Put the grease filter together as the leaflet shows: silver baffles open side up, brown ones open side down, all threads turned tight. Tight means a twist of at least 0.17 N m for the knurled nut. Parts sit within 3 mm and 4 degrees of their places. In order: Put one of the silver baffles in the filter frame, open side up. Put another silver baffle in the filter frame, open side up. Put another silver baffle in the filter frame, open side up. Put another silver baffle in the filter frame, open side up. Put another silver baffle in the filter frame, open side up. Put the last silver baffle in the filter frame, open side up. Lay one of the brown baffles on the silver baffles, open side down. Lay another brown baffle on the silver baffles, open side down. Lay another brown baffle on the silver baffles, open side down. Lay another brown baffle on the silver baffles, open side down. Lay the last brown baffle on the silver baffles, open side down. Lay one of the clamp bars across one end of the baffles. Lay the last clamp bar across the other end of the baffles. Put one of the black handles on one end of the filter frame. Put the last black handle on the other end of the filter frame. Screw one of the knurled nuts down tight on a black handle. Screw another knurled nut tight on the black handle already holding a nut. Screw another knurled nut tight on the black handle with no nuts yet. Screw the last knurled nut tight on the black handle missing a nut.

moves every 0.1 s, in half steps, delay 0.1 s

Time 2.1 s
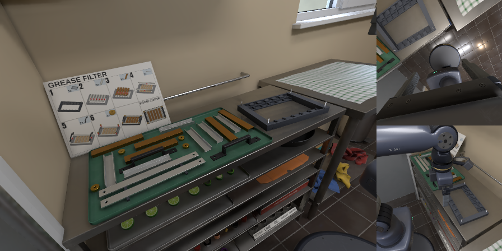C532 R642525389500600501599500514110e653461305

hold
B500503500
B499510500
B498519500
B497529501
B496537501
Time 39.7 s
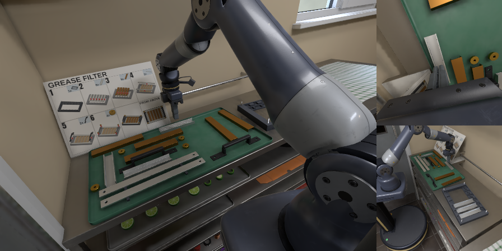C532 R475595416499600500539500408002e514498352

R501534499
R503532497
R501524499
R501512499
R503502500503500500509
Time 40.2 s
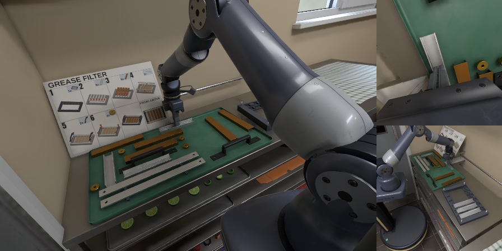C532 R475603416499600500539500408002e513501354

hold
R503498497500500500500
hold
hold
hold
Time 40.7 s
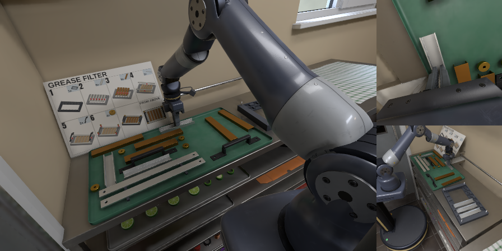C532 R475604416500600501539501408007e513501354

R506476500
R514456500500496500500
R537442502500486500500
R562438504500478500500
R582450508501470499500
R594470508501466499500
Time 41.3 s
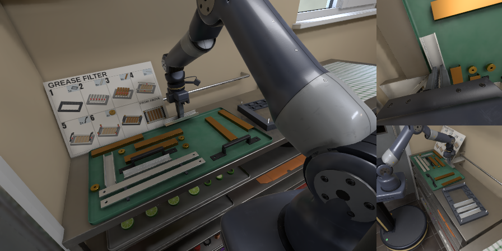C532 R483593417500600501548501412007e519493351

R596486508500466497500
R596494508500464497500
R598498509501464499500
R598496509501464499500
R599498508501464499500
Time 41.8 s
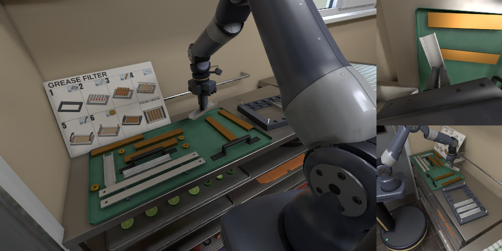C532 R509589420501600502574501433007e532487349

R596498508501466499500
R598498509501464499500
R595498509501464499500
R594498508501466499500
R598498509503464500500
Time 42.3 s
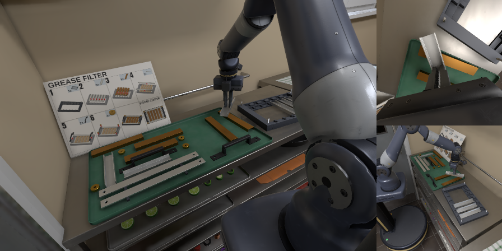C532 R536589423501600504592501462007e544485350

R596498508503464500500
R596498508501464499500
R592500510501466499500
R594500511503466500500
R592500510503466500500
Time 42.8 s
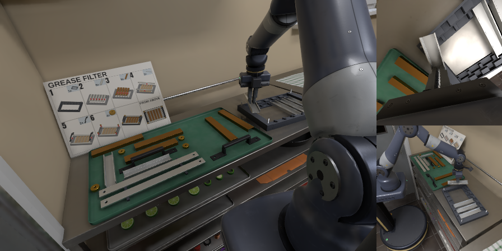C532 R562589426500600506600500495007e557485351

R589504507503466500500
R584512507503468500500
R578520507501472499500
R557528504501480499500
R533530503501488499500
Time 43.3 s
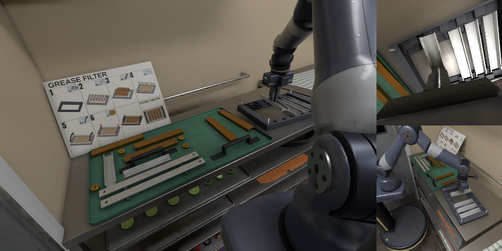C532 R586592429498600507597500525007e569490354

R514518500501494499500
hold
R500498497
hold
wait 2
R499498499
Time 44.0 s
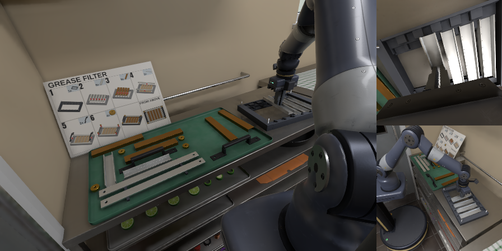C532 R591596429498600508595500531007e572493355

R496498499
hold
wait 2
R501508499
R501516499
R500518497499500501500
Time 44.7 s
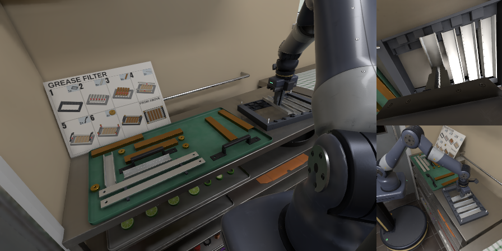C532 R590597430498600508595499531007e572493356

R500516497
R500512497
R501510496499500499500
R501512496494500497500
R499512499490500496500
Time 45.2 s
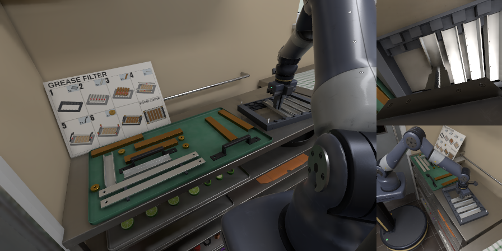C532 R591602429498600506595500531007e572496358

R499506499491500497500
hold
hold
R501498499500500500497
hold
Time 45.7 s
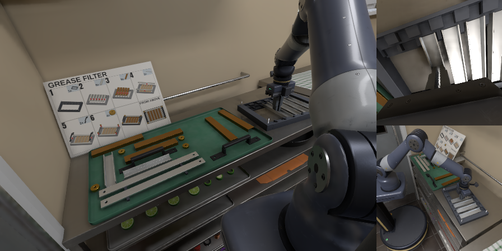C532 R590604429500600501595500531007e572499360

hold
R500498497500500500506
hold
hold
hold
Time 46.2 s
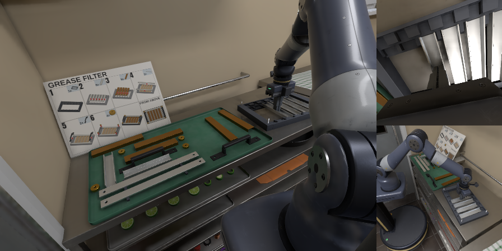C532 R591604429500600501595500531002e572499360

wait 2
R497478497
R490454493500504500500
R467440480500510500500
R442438468500518500500
R421456456500524500500
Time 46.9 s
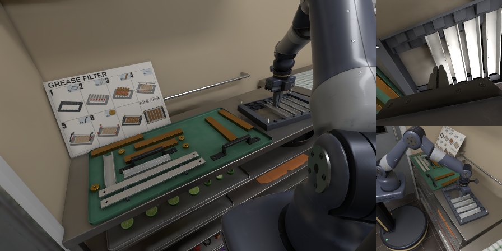C532 R587595427500600501596500527002e569493356

R409480448500528500500
R405496447500528500500
R406498448500528500500
R406498448499528501500
R405498447499530501500
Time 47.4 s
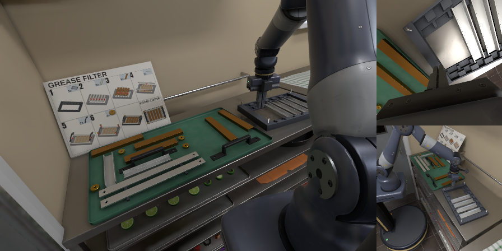C532 R563590415500600501600500502002e557481346

R405500447499530501500
R406498448500528500500
R409498448500528500500
R409498448499528501500
R408498449499528501500
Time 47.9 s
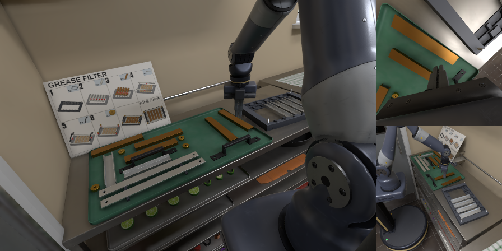C532 R536590400501600501597500475002e545475337

R408500449500528500500
R408500449500530500500
R408498449500530503500
R408498449500528503500
R406498448499528501500
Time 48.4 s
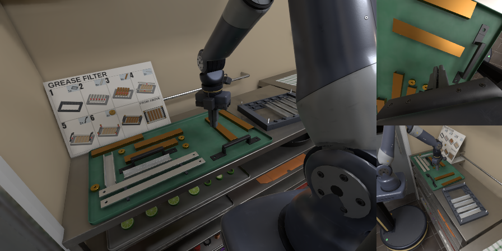C532 R510590386500600501586500449002e534472330

R406500448499530501500
R406500448501530501500
R409498451501528501500
R406498451499528501500
R406500451499528501500
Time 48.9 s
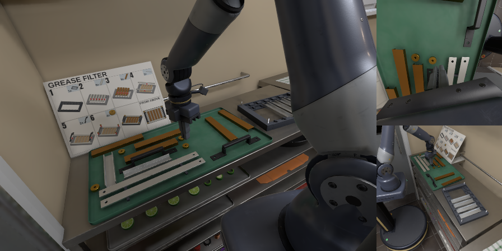C532 R481590371500600501567501426002e521473323

R408500449499530501500
R413502452500528503500
R422506457501524501500
R438514467500520500500
R458520477499514501500
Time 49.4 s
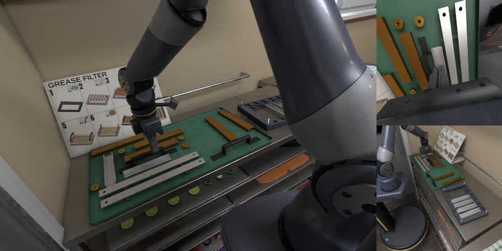C532 R459590359500600501548501412002e511476320

R481514491
hold
R501498499
hold
hold
hold
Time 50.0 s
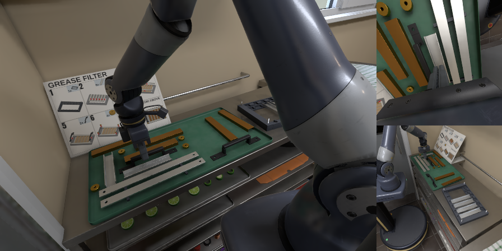C532 R453593356499600500542500409002e506479320

R506498500
hold
hold
hold
R501512501
R501526501
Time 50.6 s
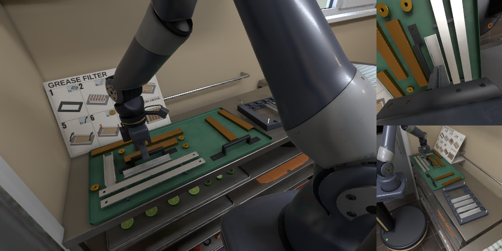C532 R453594356499600500542501409002e507479320

R503534500
R501536499
R501532499
R501524499
hold
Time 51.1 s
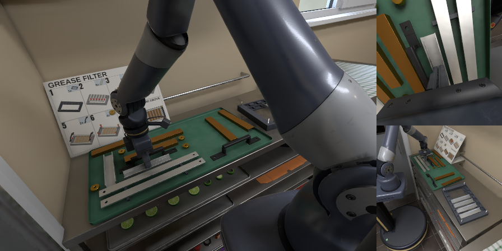C532 R453603356499600500542500409002e503483322

R503502500501500501509
hold
hold
hold
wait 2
R503478500
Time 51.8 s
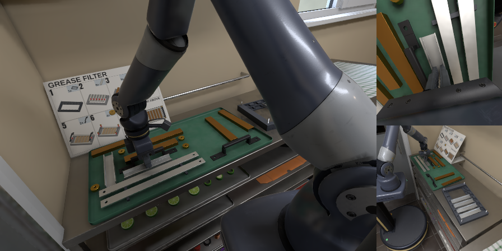C532 R453604356499600501542501409007e502483323

R509454503500498500500
R526434513500492500500
R548424525501486499500
R569436534500478497500
R584458542500472497500
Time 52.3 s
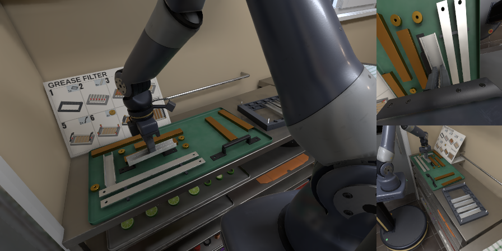C532 R463588361500600501552501415007e514475320

R591478549501470499500
R594490549501470499500
R594496549501470499500
R595498551501470499500
R595500551500470497500
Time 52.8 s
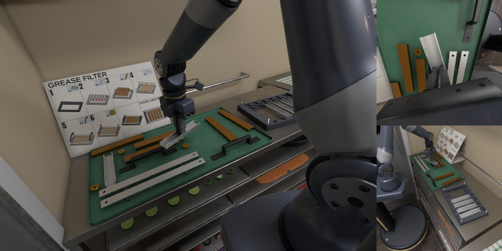C532 R486585374500600502572501431007e524471321

R595500551501470499500
R594500549501470499500
R595498551501468499500
R594498552501468499500
R594498552501470499500
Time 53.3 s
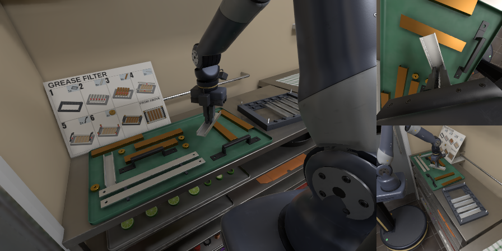C532 R512585388500600503589501455007e535471327

R592500551501470499500
R592500551504470498500
R592498551504470498500
R592498551503470500500
R591500549501470499500
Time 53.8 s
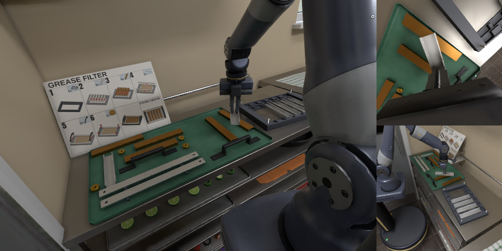C532 R537585403500600505598501482007e545473333

R595500551501468499500
R592498551503468500500
R589500548503470500500
R589504548503472500500
R584510545503474500500
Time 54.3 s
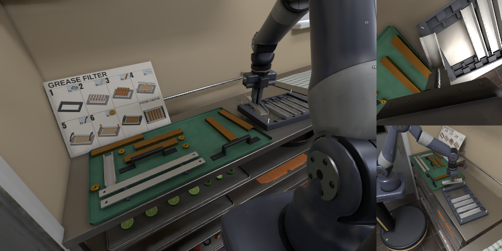C532 R563585417498600506599501512007e556478342

R574524541501476499500
R565536536501478499500
R545542523501484499500
R523540511503492500500
R509524503
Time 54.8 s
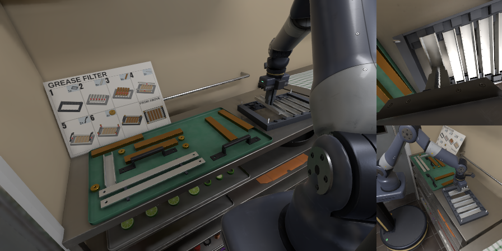C532 R580595426497600507595501531007e566489353

R501506499
hold
hold
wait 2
R499496499
hold
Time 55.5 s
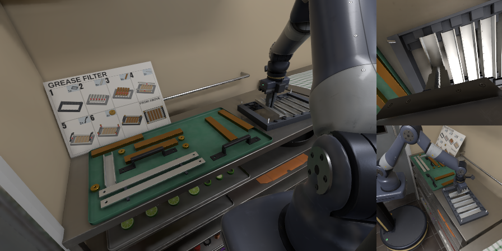C532 R580596426497600507595500531007e567490354

hold
R500498497
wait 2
R500508497
R500516497499500499500
R500520497
R500516500
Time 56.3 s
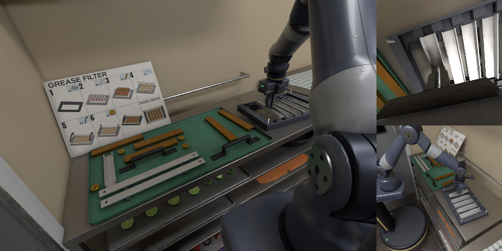C532 R580598426498600507595500531007e566490354

R501514496
R501512496499500501500
R501510496493500499500
R501510499487500496500
hold
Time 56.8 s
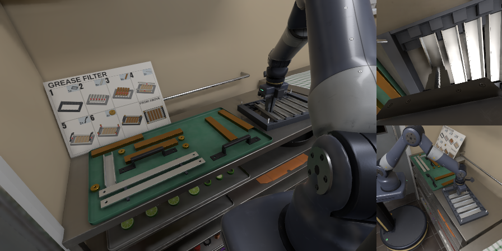C532 R580602426498600504595500531007e567493357

R500502500
hold
hold
R500498497500500500497
hold
hold
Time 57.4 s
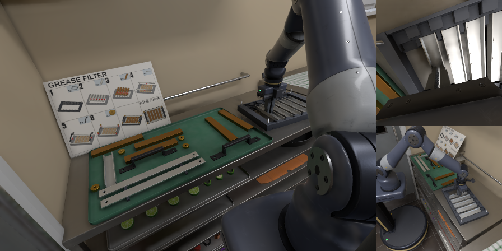C532 R580603426499600500595501531000e566495358

R500500497500500500506
hold
hold
hold
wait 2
R497476497
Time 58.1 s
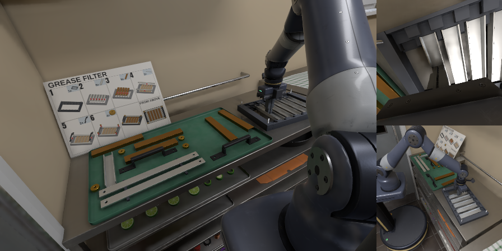C532 R580604426499600500595501531002e566495358

R491454495
R470440485
R444440475
R422456466500498500500
R409480459
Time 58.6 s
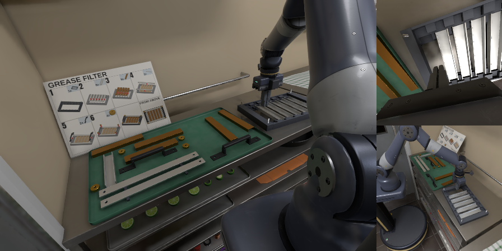C532 R571591422500600500595500531002e562487352

R405494458500498500500
R405498458
R402498458500498500500
R404498457
R404498457499498501500
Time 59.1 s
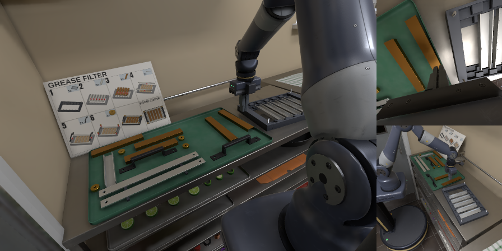C532 R544590411500600501594500533002e550479344

R405498458
R407500459
R405500458501498501500
R405498458
R407498459500498500500
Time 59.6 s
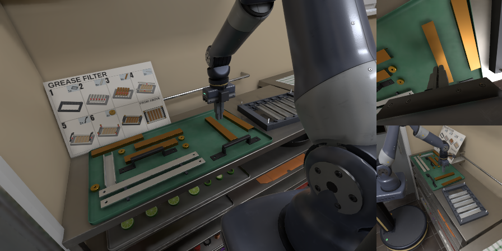C532 R517590399500600501594500534002e538476338

R407500459499498501500
R405498458499498501500
R405498458
R405500458500498500500
R405500458
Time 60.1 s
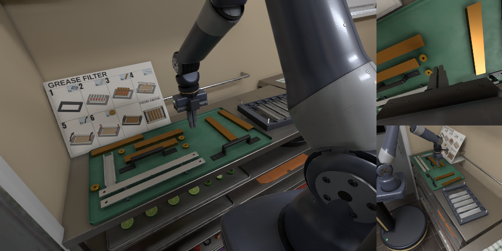C532 R490590388500600500593500535002e526476333

R405498458500498503500
R407498459
R404498459499498501500
R408498461500498500500
R409498459501498501500
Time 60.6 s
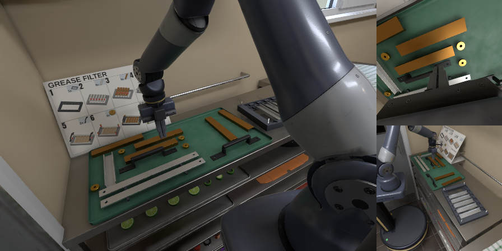C532 R463590377500600500593500537002e513479329

R405498458500498503500
R407500459499498501500
R404500459
R408498461501498501500
R412500462
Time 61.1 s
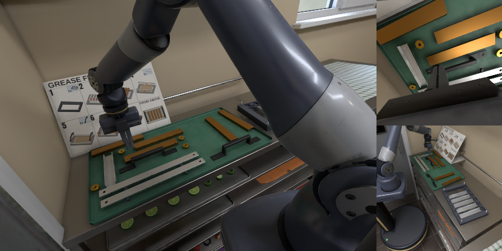C532 R437590365500600500592500539002e499487325

R418506465499498501500
R440516474499498501500
R461520483
R481512491
hold
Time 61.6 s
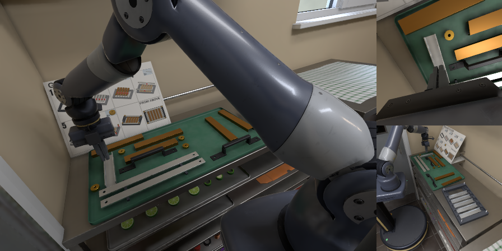C532 R419593358499600500592500540002e488496323

hold
hold
hold
R504500498
hold
R503498500
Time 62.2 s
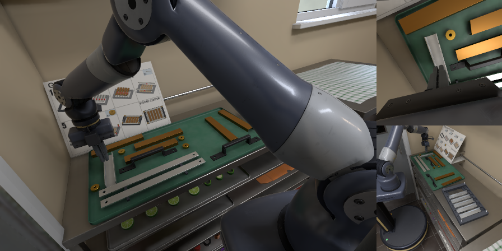C532 R419594358499600500592501540002e487496322

hold
R503498500
hold
R503506500
R503518500
R501528499
R501534499
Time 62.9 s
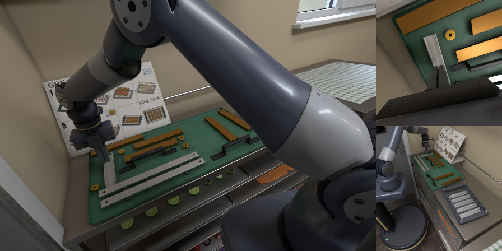C532 R420596358499600500592501540002e487497323

R501534499
R503528500
R503518500
hold
R501500499500500500509
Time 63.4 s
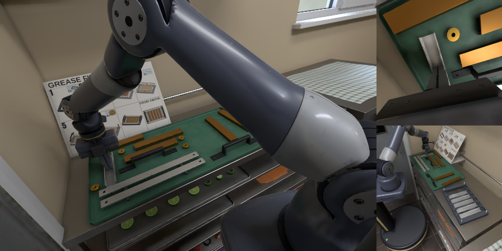C532 R420604358499600500592501540002e485501324

hold
hold
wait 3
R504476501
R510450504
R530430512
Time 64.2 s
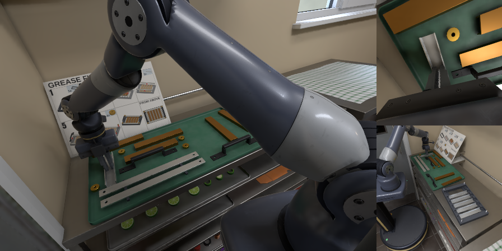C532 R420602358499600500592501540007e485500324

R554424521501500501500
R576438530501502501500
R592460536
R600480542501502499500
R600492542501502499500
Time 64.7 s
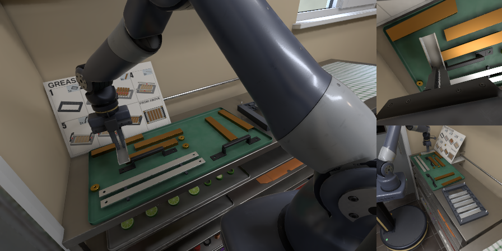C532 R436586365498600501592501539007e499486324

R603496542501502499500
R602498540501502501500
R602498540501502501500
R603498542501502499500
R602498543501502499500
